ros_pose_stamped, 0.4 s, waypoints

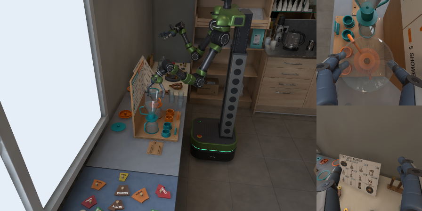R 595 -222 397, 85 40 -34, 42 -91 0, 126, tips 0 -75 146, 12 74 147, -12 74 147. L 530 615 203, 4 46 -89, 100 -8 1, 93, tips 0 52 146, 12 -60 147, -12 -54 147. Base. Camera 258 2173 1075, 13 -84 -52, -99 -15 -1
right_pose: {position: {x: 0.5948, y: -0.2225, z: 0.3972}, orientation: {x: -0.799, y: -0.176, z: -0.561, w: 0.125}}
right_gripper: {position: 0.1261}
right_thumb: {thumb_x: 0.0000, thumb_y: -0.0749, thumb_z: 0.1456}
right_index: {index_x: 0.0115, index_y: 0.0737, index_z: 0.1467}
right_middle: {middle_x: -0.0115, middle_y: 0.0737, middle_z: 0.1467}
left_pose: {position: {x: 0.5299, y: 0.6146, z: 0.2034}, orientation: {x: -0.712, y: -0.660, z: -0.178, w: 0.159}}
left_gripper: {position: 0.0927}
left_thumb: {thumb_x: 0.0000, thumb_y: 0.0524, thumb_z: 0.1460}
left_index: {index_x: 0.0115, index_y: -0.0603, index_z: 0.1465}
left_middle: {middle_x: -0.0115, middle_y: -0.0545, middle_z: 0.1472}
base: {forward: 0.0000, left: 0.0000, turn_left: 0.000}

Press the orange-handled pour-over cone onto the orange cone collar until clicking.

right_pose: {position: {x: 0.5967, y: -0.2204, z: 0.3970}, orientation: {x: -0.799, y: -0.176, z: -0.561, w: 0.124}}
right_thumb: {thumb_x: 0.0000, thumb_y: -0.0748, thumb_z: 0.1456}
left_pose: {position: {x: 0.5293, y: 0.6157, z: 0.1972}, orientation: {x: -0.714, y: -0.661, z: -0.170, w: 0.156}}
left_gripper: {position: 0.0782}
left_thumb: {thumb_x: 0.0000, thumb_y: 0.0136, thumb_z: 0.1417}
left_index: {index_x: 0.0115, index_y: -0.0238, index_z: 0.1469}
left_middle: {middle_x: -0.0115, middle_y: -0.0255, middle_z: 0.1483}
